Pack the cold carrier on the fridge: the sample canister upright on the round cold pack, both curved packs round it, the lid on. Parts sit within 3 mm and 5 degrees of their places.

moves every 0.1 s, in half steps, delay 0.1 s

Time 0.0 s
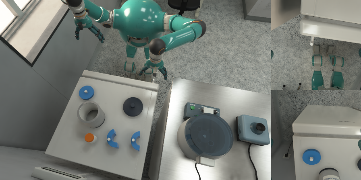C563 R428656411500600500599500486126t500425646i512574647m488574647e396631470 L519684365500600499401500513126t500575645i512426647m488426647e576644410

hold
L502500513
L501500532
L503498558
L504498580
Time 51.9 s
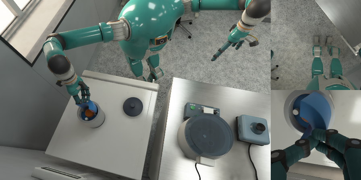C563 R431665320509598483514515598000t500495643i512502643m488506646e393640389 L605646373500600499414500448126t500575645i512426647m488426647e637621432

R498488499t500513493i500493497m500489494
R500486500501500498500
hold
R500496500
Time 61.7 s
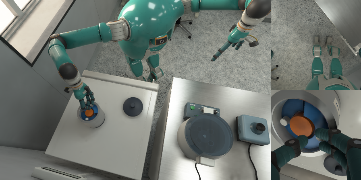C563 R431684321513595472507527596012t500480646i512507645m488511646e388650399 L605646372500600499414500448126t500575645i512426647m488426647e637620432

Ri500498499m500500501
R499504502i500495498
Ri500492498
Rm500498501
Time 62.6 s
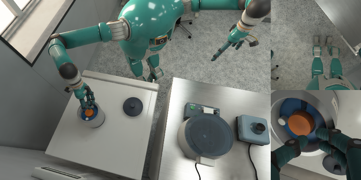C563 R431684321513595473507526596014t500480646i512509646m488512647e388650399 L605646373500600499414500448126t500575645i512426647m488426647e637620432

R513492505518498508500i500514501m500511500
R517498506524498510500i500511501m500503500
R519500507525498513500i500507500m500499500
R519500507525498513500i500501500m500498500
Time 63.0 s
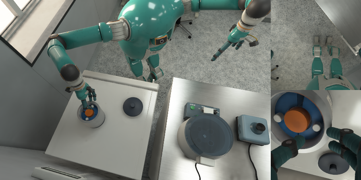C563 R433683323508598484505515599034t500475646i512525647m488527646e391645393 L605646373500600499414500448126t500575645i512426647m488426647e637620432

R515500505519498511500i500498500
R511500504514500507500i500497500
Rm500499500
R502500501502500501500
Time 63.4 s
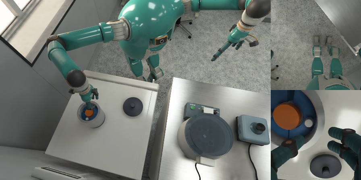C563 R436683324501600498503502600034t500475646i512526647m488525646e395639385 L605646373500600499414500448126t500575645i512426647m488426647e637620432

hold
hold
R500502500
R498506499
R498510499
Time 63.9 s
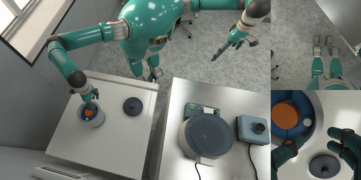C563 R437683324500600500504500600033t500475646i512525647m488525646e395639384 L605646373500600499414500448126t500575645i512426647m488426647e637620432

R500512500
R500512500
R500510500
R499510502
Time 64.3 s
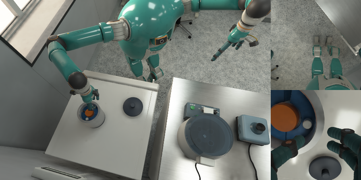C563 R436686324500600500504500600033t500475646i512525647m488525646e395639385 L605646373500600499414500448126t500575645i512426647m488426647e637620432

R500512500
R500512500
R502512501
R500512500
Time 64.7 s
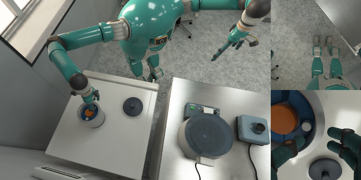C563 R436688324500600500504500600033t500475646i512525647m488525646e394640385 L605646373500600499414500448126t500575645i512426647m488426647e637620432

R500512500
R499508502
R497504503
R495502502
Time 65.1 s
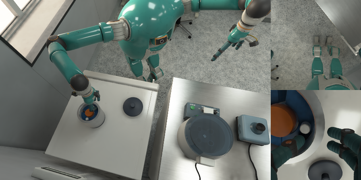C563 R436690325500600500504500600033t500475646i512525647m488525646e394640386 L605646373500600499414500448126t500575645i512426647m488426647e637620432

R495502502
R496500505
R496500505
R497500503
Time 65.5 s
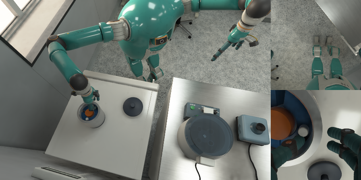C563 R435690326500600500504500600033t500475646i512525647m488525646e394641387 L605646373500600499414500448126t500575645i512426647m488426647e637620432

R497500503
R497500503
hold
hold
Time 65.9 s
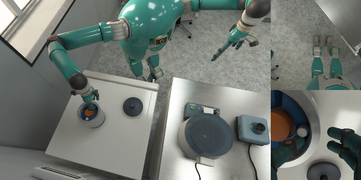C563 R435690326500600500504500600033t500474646i512525647m488525646e393641387 L605646373500600499414500448126t500575645i512426647m488426647e637620432

hold
R500480500t500492499i500507500m500507500e503490499
R504462501t500490499
R531458502500504500500t500492500m500507500
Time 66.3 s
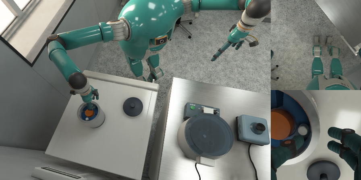C563 R435688326500600500504500600039t500471645i512527647m488527646e393640387 L605646373500600499414500448126t500575645i512426647m488426647e637621432

R561466502500510500500t500497500
R585490504500512500500t500501500
R600514505500512500500t500501500
R602530506502514501500
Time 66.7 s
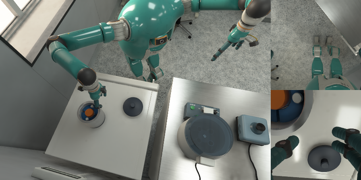C563 R449683327500600500510500599048t500466645i512532647m488532646e397637381 L605646373500600499414500448126t500575645i512426647m488426647e637621432

R600536505503514499500
R598542504501514498500
R596546504500514500500
R589548506500514500500
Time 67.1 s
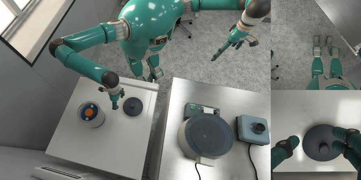C563 R468690327500600501519499598048t500466645i512532647m488532646e407630370 L605646373500600499414500448126t500575645i512426647m488426647e637621432

R581550505499512497500
R560544504499510497500
R535536502501506498500
R515520499
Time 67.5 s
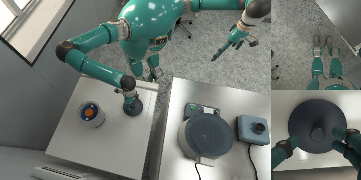C563 R485701328499600500528500596048t500466645i512532647m488532646e420625360 L605646373500600499414500448126t500575645i512426647m488426647e637621432

R504506499
hold
R500500500
R500502500t500504500i500496500m500496500
R500510500i500495500m500495500
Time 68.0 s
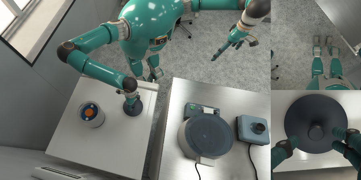C563 R487703328500600501529499596048t500466645i512532647m488532646e422625359 L605646373500600499414500448126t500575645i512426647m488426647e637621432

R497518501498502499500t500505500i500495500
R498522499t500505500i500495500m500495500
R500522500500500500500i500495500m500495500
R501522498t500504500i500495500
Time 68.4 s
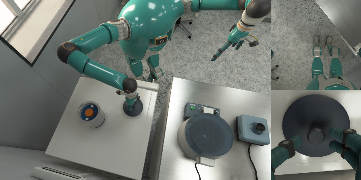C563 R486706328500600500530500595038t500471645i512527647m488527646e422625358 L605646373500600499414500448126t500575645i512426647m488426647e637621432

R500520500t500504500i500495500m500495500
R500512500t500504500i500495500m500495500
Rt500504500i500495500
R500500500t500504500i500495500m500495500
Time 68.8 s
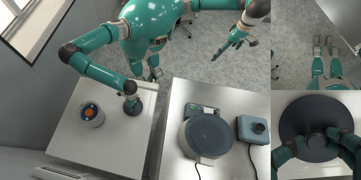C563 R487710328500600500530500596028t500476645i512521647m488522646e423625357 L605646373500600499414500448126t500575645i512426647m488426647e637621432

Rt500504500i500495500m500495500
Rt500504500i500499500
Rt500499500m500495500
Rt500509497i500492497m500494498
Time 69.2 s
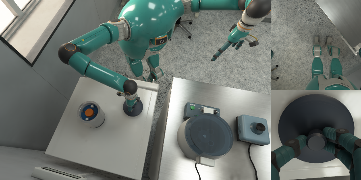C563 R487710328500600500530500596021t500479646i512518647m488517647e423625357 L605646373500600499414500448126t500575645i512426647m488426647e637621432

Rt500518492i500485494m500487494
Rt500520491i500484494m500487494
Rt500517493i500486495m500488495
Rt500517493
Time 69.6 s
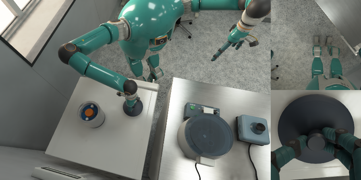C563 R487710328500600500530500596018t500481645i512517646m488516646e423625357 L605646373500600499414500448126t500575645i512426647m488426647e637621432

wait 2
R500492500
R498480499
R496460499
R490440499
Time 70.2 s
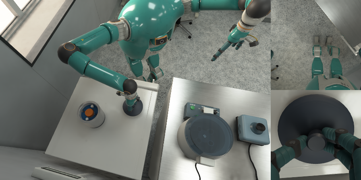C563 R486708328500600500530500596018t500481645i512517646m488516646e422625358 L605646373500600499414500448126t500575645i512426647m488426647e637621432

R475422493t500519492i500484494m500486494
R460412488t500522491i500482493m500484494
R444414485502500501500t500524489i500480492m500482493
R431422480
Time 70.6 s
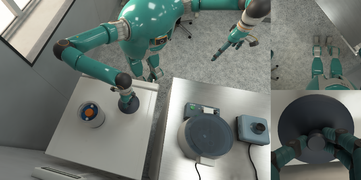C563 R480691326501600500530500596017t500481645i512516646m488516646e416625363 L605646373500600499414500448126t500575645i512426647m488426647e637621432

R421434477
R414442474
R408454472
R404464471e471516528
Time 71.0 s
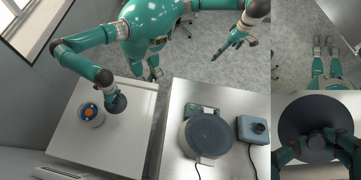C563 R465678322501600501530499595017t500481645i512516646m488516646e408630369 L605646373500600499414500448126t500575645i512426647m488426647e637621432

R400474471502500501500
R400482471
R402494470
R411508471
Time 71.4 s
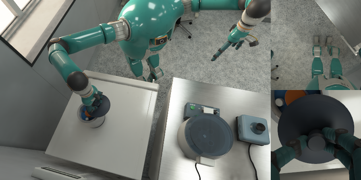C563 R441672316501600502530498595017t500481645i512516646m488516646e402634374 L605646373500600499414500448126t500575645i512426647m488426647e637621432

R435520480
R462526489
R485518495
R496508499
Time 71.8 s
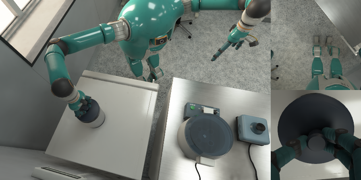C563 R429676312501600502530498595017t500481645i512516646m488516646e400637377 L605646373500600499414500448126t500575645i512426647m488426647e637621432

hold
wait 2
R500502500
R502508501
R501510503502500501500
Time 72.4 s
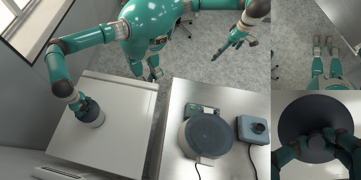C563 R429677312501600502530498595017t500481645i512516646m488516646e399637377 L605646373500600499414500448126t500575645i512426647m488426647e637621432

R499510502
R500510500
R500510500
R500508500
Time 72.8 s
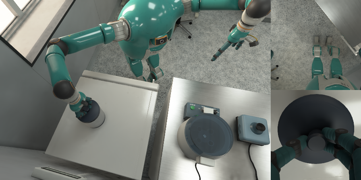C563 R429679312500600503530497595017t500481645i512516646m488516646e399638377 L605646373500600499414500448126t500575645i512426647m488426647e637621432

R500508500
R500510500
R500510500
hold
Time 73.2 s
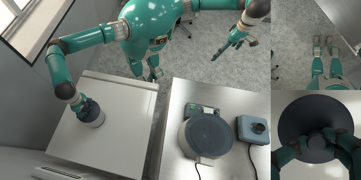C563 R429681312500600502530498595017t500481644i512516646m488516646e399638378 L605646373500600499414500448126t500575645i512426647m488426647e637621432

hold
R500500500
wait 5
R500502500t500513495i500489496m500490496
Rt500501500i500499500m500499500
Rt500499500i500501500m500501500
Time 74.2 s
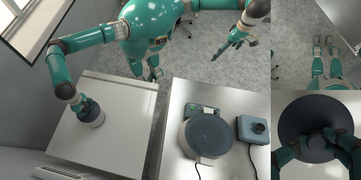C563 R429681312500600502530498595019t500480645i512517646m488517646e399638378 L605646373500600499414500448126t500575645i512426647m488426647e637621432

R500504500t500498500i500503500m500503500
Rt500497500i500504500m500504500
R500500500t500492500i500509500m500509500
R499484502t500490501i500510500
R502464505t500490501i500507500
R513444524t500498500i500502500
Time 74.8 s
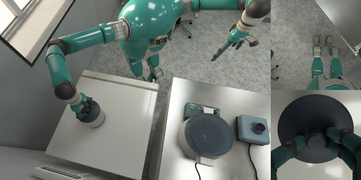C563 R429680313500600503530497595033t500474645i512525647m488524646e399638378 L605646373500600499414500448126t500575645i512426647m488426647e637621432

R527434543498500499500t500501500
R536438561497500501500m500501500e490500516
R538450566497500501500e492488518
R532462555e494480517
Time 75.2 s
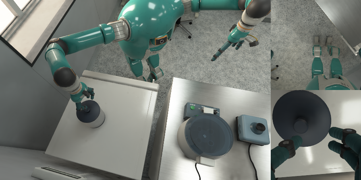C563 R433669319501600501530499595039t500471645i512527646m488526646e398638379 L605646373500600499414500448126t500575645i512426647m488426647e637621432

R522474540500500500500e495486513
R512486519e497492508
R504496506
hold
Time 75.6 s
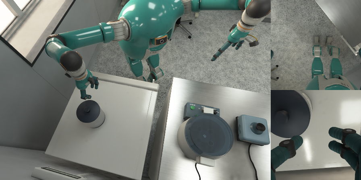C563 R439661329500600500530500595038t500472645i512527646m488527646e397635382 L605646373500600499414500448126t500575645i512426647m488426647e637621432

hold
hold
hold
hold
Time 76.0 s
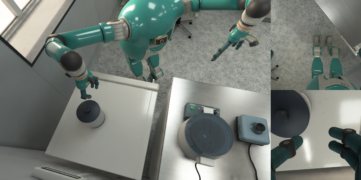C563 R439661329500600500530500595038t500472645i512527646m488527646e397635382 L605646373500600499414500448126t500575645i512426647m488426647e637621432

hold
hold
hold
hold
